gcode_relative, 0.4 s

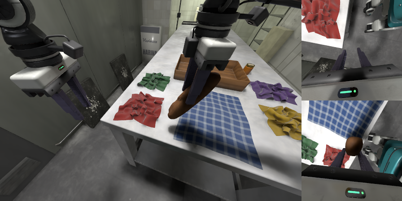R 399 -123 213, 1 1 -100, -100 4 -1, 51. L 369 229 167, 0 0 -100, -100 0 0, 45. Base. Head 0 45. Camera 152 0 428, 71 0 -71, 0 -100 0

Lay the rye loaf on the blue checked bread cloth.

T1 G91 G1 X0.0 Y0.0 Z0.0 A0.0 B0.0 C0.0 S44.7
T2 G91 G1 X0.3 Y0.8 Z-0.1
M100 (base) 0.0 0.0 -10.9
